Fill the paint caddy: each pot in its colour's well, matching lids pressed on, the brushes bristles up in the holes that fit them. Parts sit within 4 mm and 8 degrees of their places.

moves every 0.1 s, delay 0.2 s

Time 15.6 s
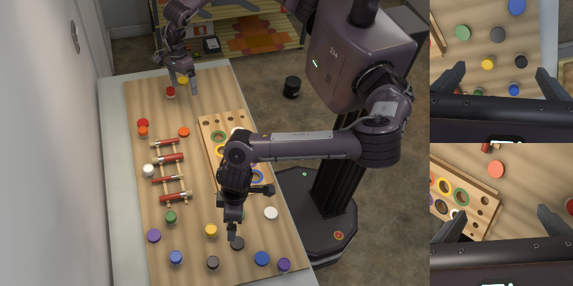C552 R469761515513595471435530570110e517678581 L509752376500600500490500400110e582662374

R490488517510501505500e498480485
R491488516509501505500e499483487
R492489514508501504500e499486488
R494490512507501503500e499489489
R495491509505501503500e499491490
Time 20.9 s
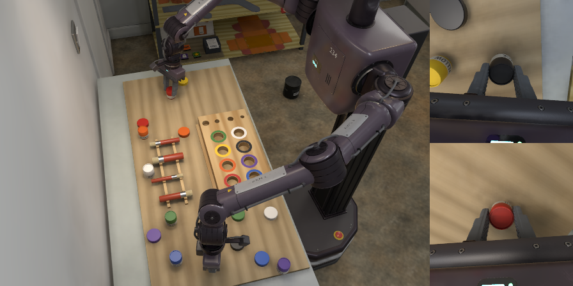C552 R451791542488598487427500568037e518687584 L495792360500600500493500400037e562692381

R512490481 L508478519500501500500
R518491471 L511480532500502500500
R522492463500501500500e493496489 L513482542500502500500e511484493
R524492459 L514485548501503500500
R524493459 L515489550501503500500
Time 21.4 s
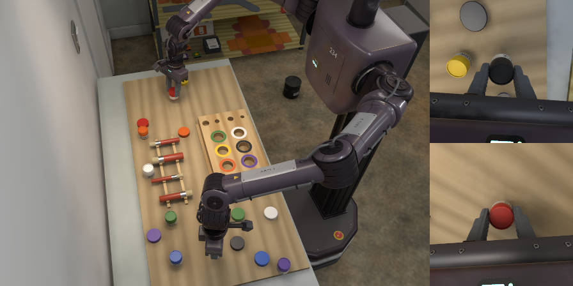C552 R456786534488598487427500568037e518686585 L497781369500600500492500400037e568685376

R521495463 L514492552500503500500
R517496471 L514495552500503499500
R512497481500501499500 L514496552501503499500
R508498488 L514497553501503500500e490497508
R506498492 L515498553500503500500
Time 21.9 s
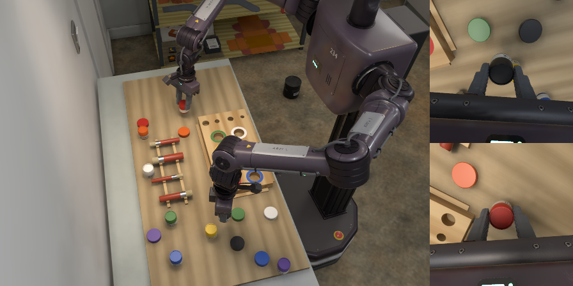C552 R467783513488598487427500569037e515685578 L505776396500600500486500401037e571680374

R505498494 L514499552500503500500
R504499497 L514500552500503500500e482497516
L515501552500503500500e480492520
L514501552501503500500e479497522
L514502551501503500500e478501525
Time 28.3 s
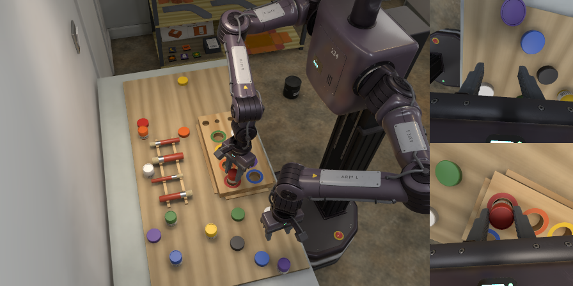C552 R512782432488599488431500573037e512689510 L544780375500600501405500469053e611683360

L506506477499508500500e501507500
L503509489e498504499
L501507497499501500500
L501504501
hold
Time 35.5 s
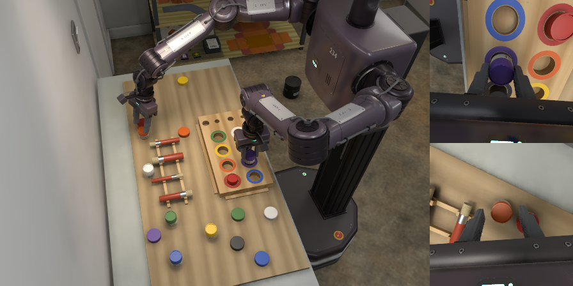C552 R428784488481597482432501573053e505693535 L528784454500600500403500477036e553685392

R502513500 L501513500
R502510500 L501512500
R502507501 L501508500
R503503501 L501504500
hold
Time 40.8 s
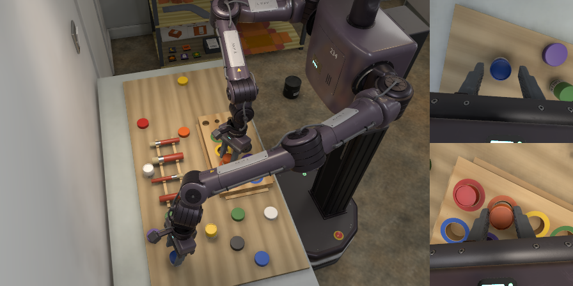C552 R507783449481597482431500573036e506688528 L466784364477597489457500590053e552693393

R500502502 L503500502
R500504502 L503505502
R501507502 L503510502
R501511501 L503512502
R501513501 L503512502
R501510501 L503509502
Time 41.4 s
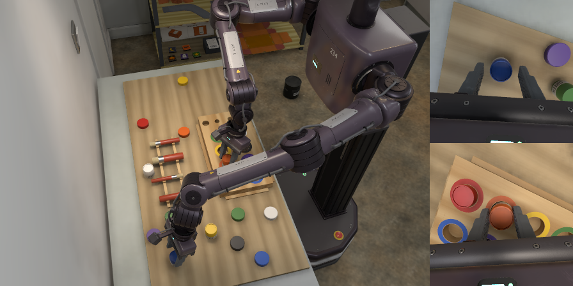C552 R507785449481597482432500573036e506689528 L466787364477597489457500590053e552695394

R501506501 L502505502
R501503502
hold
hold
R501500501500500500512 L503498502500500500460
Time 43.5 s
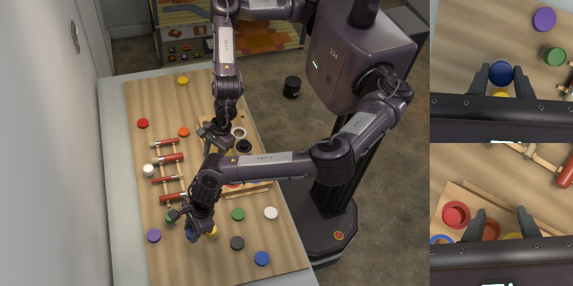C552 R494781448480596479428500569048e506687532 L478779377476597489456500590036e565685379

R449496497497494503500e500503496 L536494541
R451498497497494502500e501504491 L536495541500499500500
R451499497496495502500e502505486 L536497541
R451499498496495503500 L536498541
R452499497497495503500 L535498541500499499500
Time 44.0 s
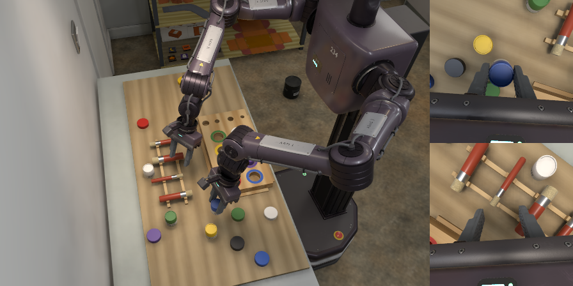C552 R464779446479593471420500560053e506686531 L499775401477597488454500589036e573680373

R457503498497495502500 L536500541
R466504498497496502500 L535501541500499500500e489499508
R476505500498498502500 L535503541e486499510
R488507501499499501500 L534504538e482500514
R496508502 L530506534e480494517
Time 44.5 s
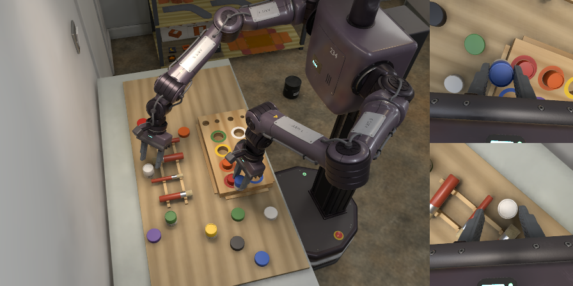C552 R441780444479591465415501553053e508693520 L516775421477597488453500588036e572680374

R502507501 L523509526500499499500e482494516
L515510518
R502500502 L508512510
L504512504
L502507501
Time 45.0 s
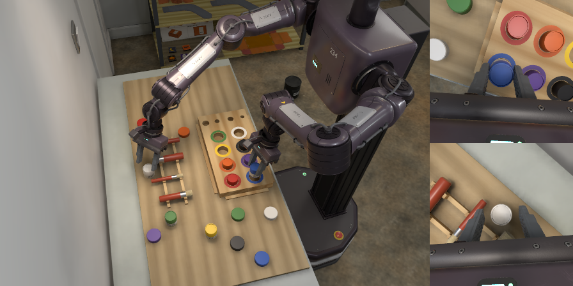C552 R438784444478591464415501552053e510697515 L531780437478597487452500588036e562679382

hold
hold
hold
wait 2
R504499502 L499500500
L498500500
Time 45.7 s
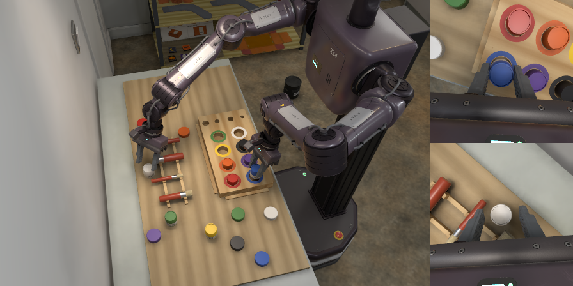C552 R437784444478591464415500552053e510697515 L531782438478597488452500588036e561681383

hold
hold
L502500501
L503501502
R502504501 L502504502
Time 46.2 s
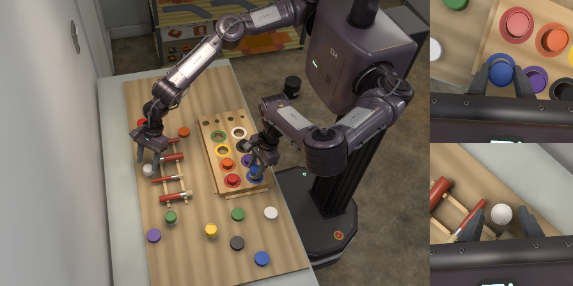C552 R438784444478591464415500552053e510697516 L530783437478597488452500588036e561682383

R502510501 L501507501
R502513501 L501511500
R503512501 L501513501
R503509502 L501511501
R502505502 L501506501
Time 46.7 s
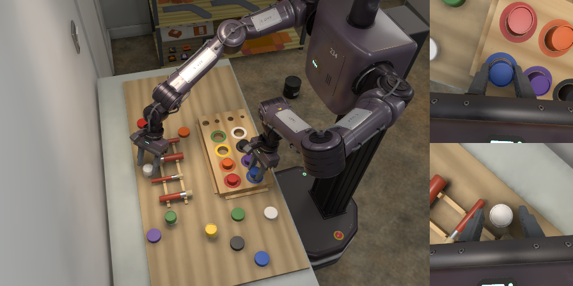C552 R438788443478591464415500552053e511700513 L531787438478597488452500588036e560684383

L501502501
hold
hold
R503499503500500500460 L501499501500500500512
R503499503500500500460
R503499502500500500460
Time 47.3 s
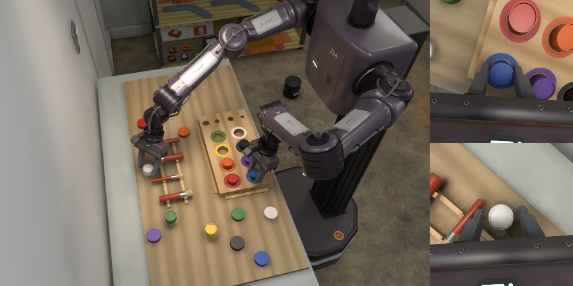C552 R438791443478591464415500552053e512702512 L531790438478597488452500588036e560686384

R503498502500500500460
R503499502500500500463
hold
R503497502 L501498501
R503489502 L501491500
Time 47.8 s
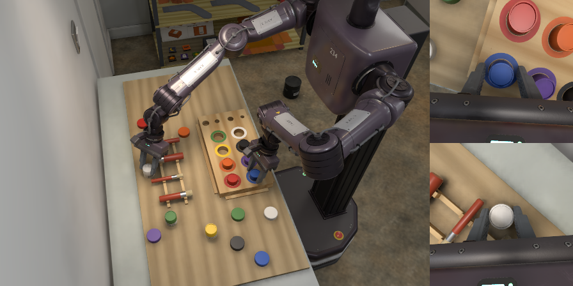C552 R438791443478591464415500552036e512702512 L531790438478597488452500588048e560686384

R504480504 L500483500
R511471507500498501500 L498482497
R521466512500495500500e487471536 L494486492501499499500
R532468518500492499500e489473544 L488489483502499498500
R541474521500489499500e492480549 L482491474502499497505
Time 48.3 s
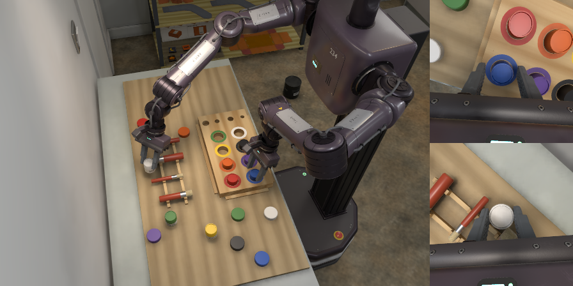C552 R441781445478590463414500550036e509696519 L530784436478597488452500588048e561683382

R547482523500487500500e497486550 L476494465502498495500e517495486
R550489525500486500500e500489545 L471494461503498495500e514496490
R550493526500486499500e503491541 L469495458503498495500e509497494
R550498526500486499500e505495537 L470497457503498495500e504498498
R551500526500486499500e507497535 L470498458503497495500
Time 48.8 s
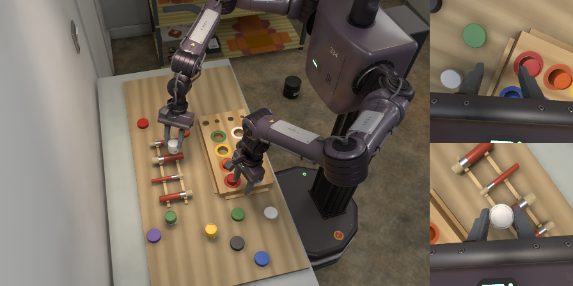C552 R461771455485590460406499533036e505684547 L519780421485599492450500586053e570680375

R551502526500486499500e508498531 L470499459503497495500
R551505526500486499500e509499530 L471500460503498495500
R550507526500486500500 L473502462503498496500
R550507526500487500500 L478504468502498497500
R549509526501487499500 L483506476501499497500
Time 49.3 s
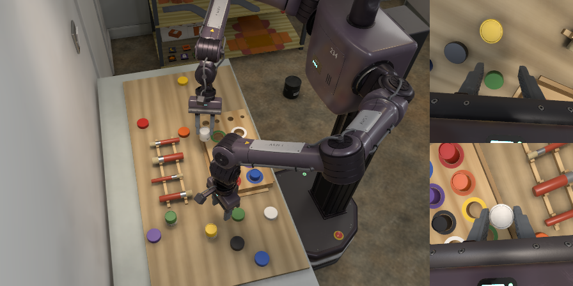C552 R488771469497590457400500508036e510682567 L502780398496600498446500584053e569680376

R548510525501487499500e509503519 L491509487
R544511523500488500500e510504519 L497510495
R536511519500491500500e508505515 L501506499
R526511513500493500500e504505507
R514511507 L500499500
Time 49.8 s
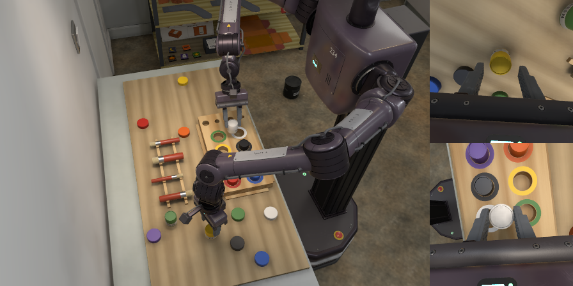C552 R515777484508591458402500482036e516684581 L494785387501600500445500583053e562684382

R506513503 L501501500
R501508501
R500502500500499500500
R501499501
R502498501500500500500
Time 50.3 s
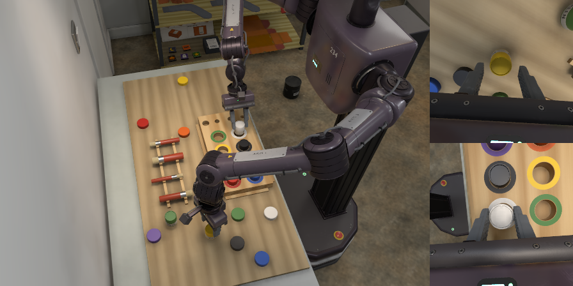C552 R520782486510591459403500477036e517687583 L493785387500600500445500583053e562684382

hold
hold
R500500499
R499500498
hold
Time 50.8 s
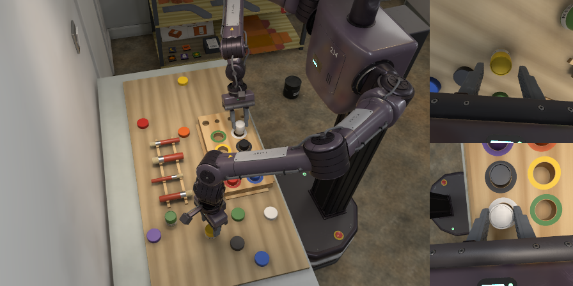C552 R521782487510591459403500477036e517687583 L494785387500600500445500583053e562684382

hold
R501499500 L502499500
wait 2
R501500501
R501502501 L501501500
R501505501 L502507500
R501508500 L502512501
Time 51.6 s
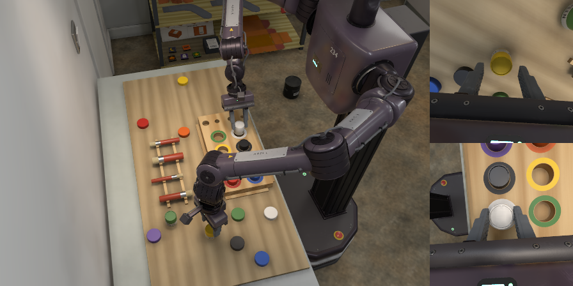C552 R520782486510591459403500477036e517687582 L494785387500600500445500583053e562684382

R501512500 L502513501
R501513500 L501511500
R501509500 L502508500
R501505501 L501504500
hold
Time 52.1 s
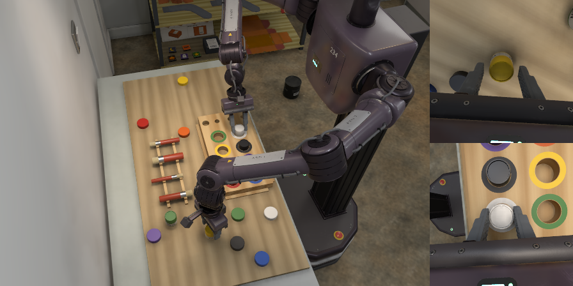C552 R520788486510591459403500477036e516689581 L494790387500600500445500583053e561687382

L502500501
R501499500500500500512 L502500501500500500460
L501499500500499500460
L501499500500500500460
hold
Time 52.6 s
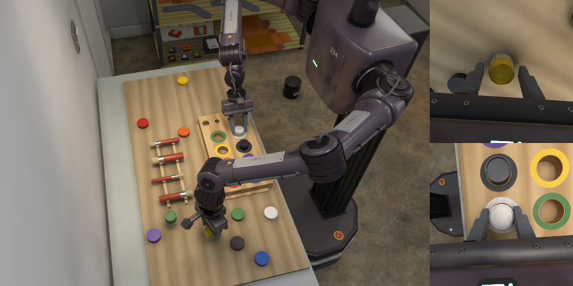C552 R520789486510591459403500477036e516690581 L494792387500600500445500583053e561688382

hold
L501499501500500500460
L501499501500499500490
L502499500500500500490
L502498500500500500490
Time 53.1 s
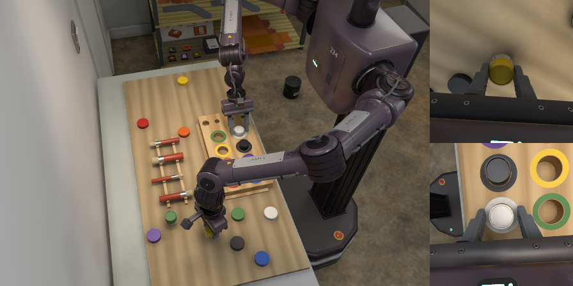C552 R520789486510591459403500477048e516690581 L494792387501600500445500583037e561688383

R501493500 L502493501
R501485501 L501487503
R499484504 L502485510
R496487508501500500500 L504486518500501500500
R490491516503499501500 L505487529
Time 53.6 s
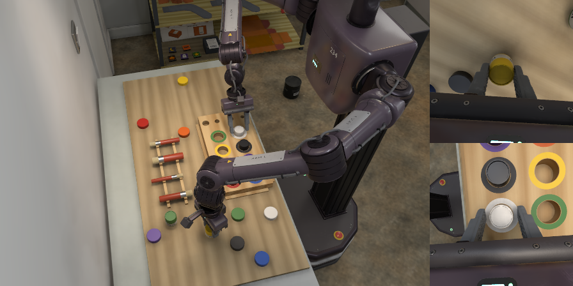C552 R520786486510591459403500477048e516689582 L494789387501600500444500583037e561686382

R483494525504499501500e508491511 L506486538500501500500
R477497533505499501500e510492513 L507486545500502500500
R473499539506499502513e511495513 L507486548
R471500542507499502500e510494513 L507487550500501500500
R470500543507498502500e508495508 L508489551500502500500
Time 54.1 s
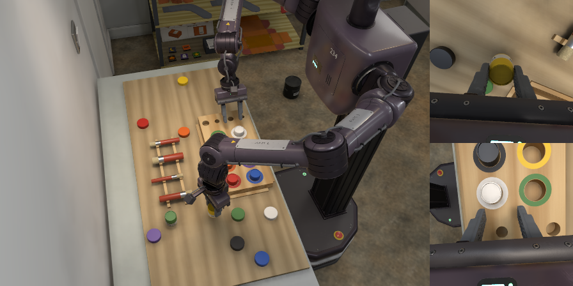C552 R512782497509593464403500476048e521685588 L496782404500600500446500584037e561683382

R469501543507498502500e508501510 L508490550
R469502543507499502500e506506506 L507491549501502500500
R470502543507499502500e503502502 L508493550501502500500
R470501542507498502500 L508494551500502500500e483490528
R470502542507498502500 L508496550500502500500e482488533
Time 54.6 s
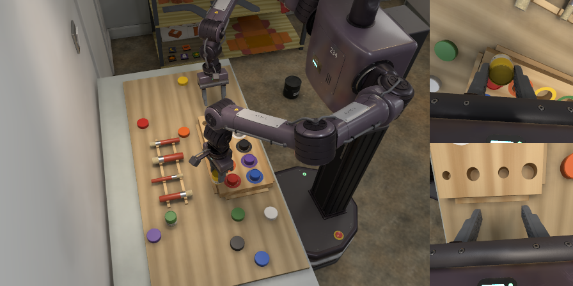C552 R497782518507597475404500473061e527685595 L499777429500600500448500585037e555681390

R470503542507499502500 L507498548
R470504541507499503500e497505498 L507503543501501500500
R470504541507498503500 L506507536501501500500
R471505540507498502500 L505510525500501500500
R473505537506499502500 L504512515500501500500
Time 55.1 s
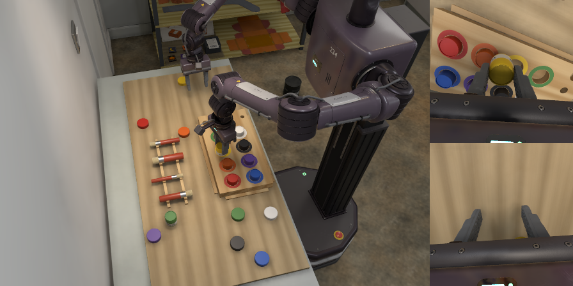C552 R478784544504599488405500470061e528685596 L503776459500600500451500587037e547678405

R478506531505499502500 L503513507
R483506524505499502500 L502512501
R490508514 L502508499
R497510506
R501507502
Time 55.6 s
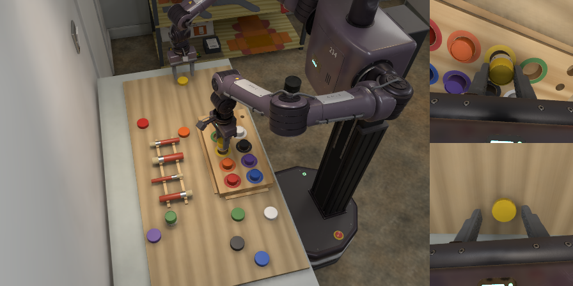C552 R464788563501600499405501468061e524686592 L504782467501600500452500588037e544683411

hold
hold
hold
hold
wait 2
R502498498 L501499499
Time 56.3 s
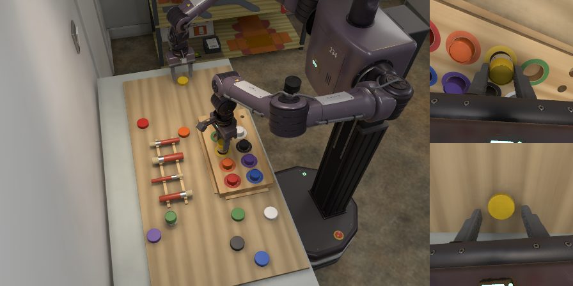C552 R463791565501600500405501468061e524687591 L504783467501600500452500588037e544684411

hold
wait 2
L502500498
L503502498
L503505499
L502507499
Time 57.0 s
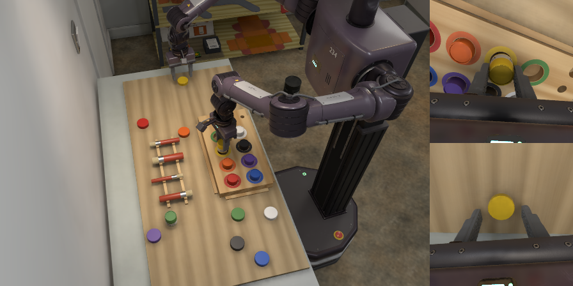C552 R463791564501600500405501468061e524687591 L504783467501600500452500588037e544684411

L501511499
L501513499
L502511499
L502507500500500501511
hold
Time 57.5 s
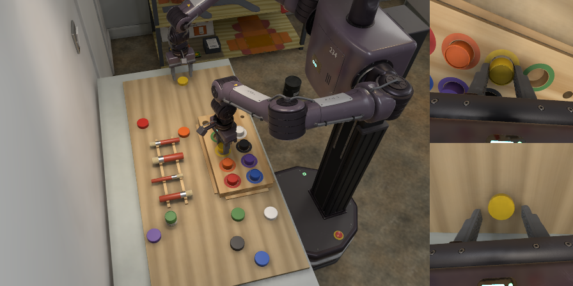C552 R463791564501600500405501468061e524687591 L505788466501600500452500588037e543687412

L502500499500500500500
hold
hold
hold
L501498500
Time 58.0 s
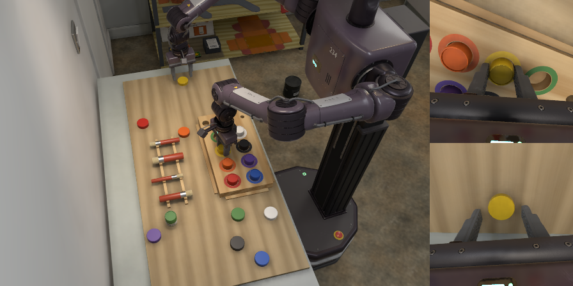C552 R463791564501600500405501468061e524687591 L505790466500600500452500588045e543688412

L501491500
L501484499
L499483495500501500500
L496486490500502501500
L490489482500503501500
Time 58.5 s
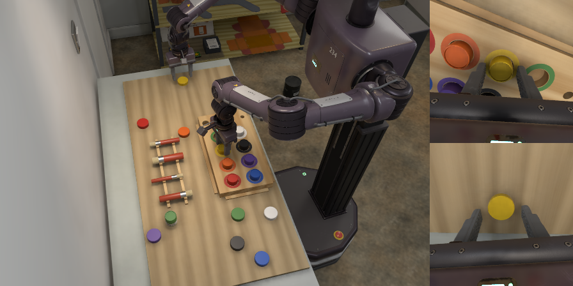C552 R463791564501600500405501468061e524687591 L505788466500600500452500588048e543686411

L485491474499505502500
L479493465499507502500e504489493
L476494459499507502505
L474494457499508503500
L474496456499509504500
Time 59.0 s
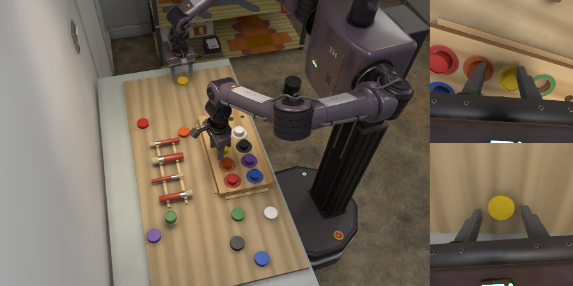C552 R463791564501600500405501468061e524687591 L497782455498600499459500591048e546681406

L473496457499508504500
L474497457499508503500
L474497457499508503500
L474498457499508504500
L474499457499509504500
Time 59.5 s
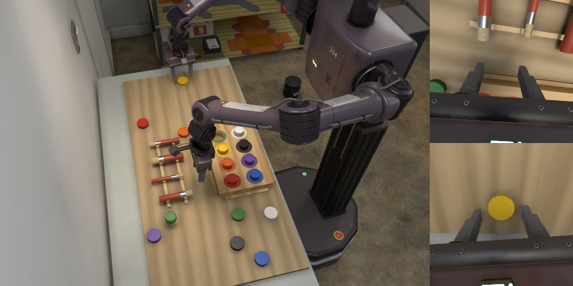C552 R463791564501600500405501468061e524687591 L483780434493600498472500596053e548678401

L474500457499509503500e496513504
L475500459500508503500e494520506
L478502463500507503500e492523512
L483504471499506503500e492522515
L488505479499504503500e493523516
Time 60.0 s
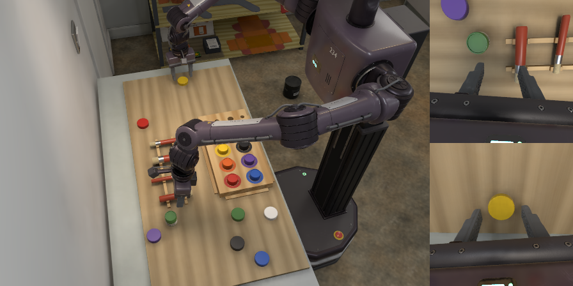C552 R463791564501600500405501468061e524687591 L467780408486599499490500599053e548683402

L495508488500502502500e493522515
Re498502497 L500509495e495516512
L502506499e497509508
Le497505506
L503498500500500500500
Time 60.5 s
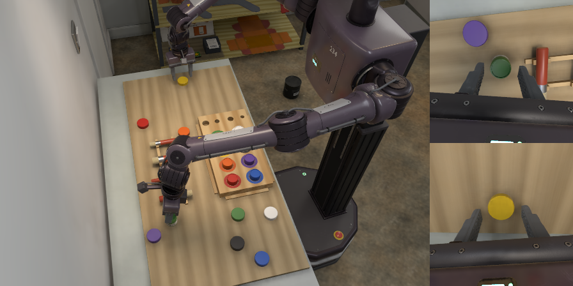C552 R463791564501600500405500468061e524687591 L460784398483599500497500600053e545693407

hold
hold
hold
hold
L505499499
L506499499
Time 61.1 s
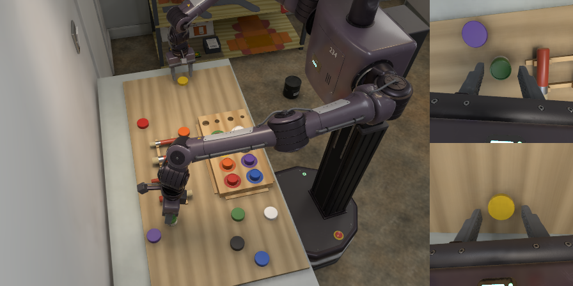C552 R463791564501600500405501468061e524687591 L460784398483599500497500600053e545693407

hold
hold
hold
R502504500 L503506501
R502509500 L504512501
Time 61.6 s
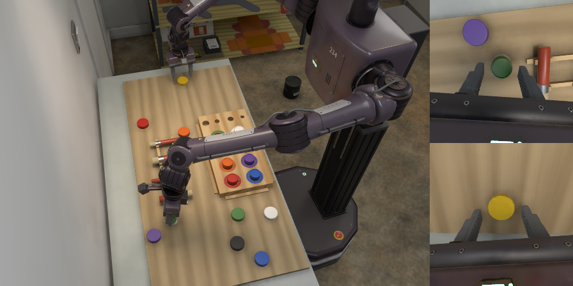C552 R463791564501600500405501468061e524687591 L460784398483599500497500600053e545693406

R502511499 L504514501
R501511499 L503512500
R501508499 L503509500
R502504500 L503505499
R502501500
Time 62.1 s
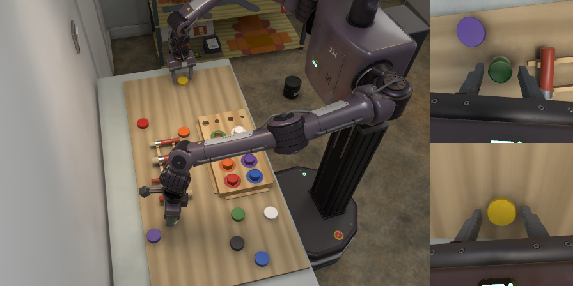C552 R463796564501600500405501468061e523689590 L461790398483599500497500600053e545697408

hold
hold
R501499499500500501460 L503499500500500500460
R501499499500500501460 L503499500500500500460
R501499499500500500460 L504499500500500500460
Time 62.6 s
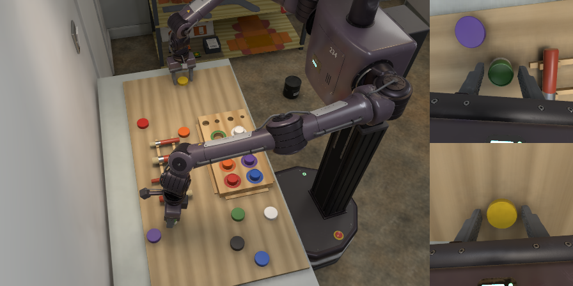C552 R463797564501600500405500468061e523690590 L460791398483599500497500600053e545698409

hold
R502498499500500500460 L504499500500500500460
R502498500500500500460 L504499500500500500463
R501498500500500500490
R501499500500500500490
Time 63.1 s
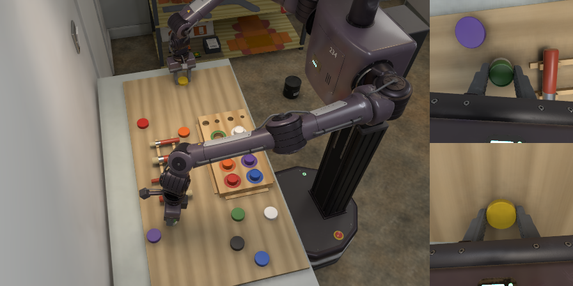C552 R463797564500600499405500468044e523690590 L460791398483599499497500600037e544698409

R502495499501500500490 L504495500
R503489497 L504488501
R505486491 L506483504
R509487484 L509481510
R512488474500501500500 L513482519
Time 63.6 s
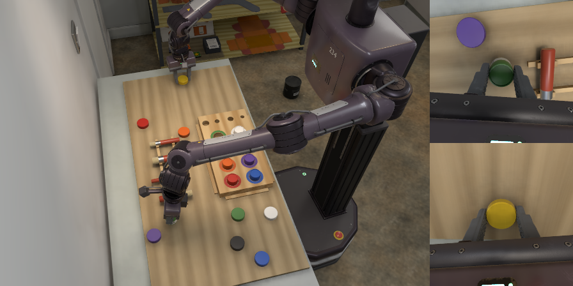C552 R463795563501600500405501468044e523689591 L460788399483599499497500600037e545696408

R517489464 L517482528500501500500
R519490457500501500500e492497490 L520484536
R521490454500502500500e490495487 L522486542e504485494
R520491456e488496484 L523489545501501500500
R517492462 L523491546
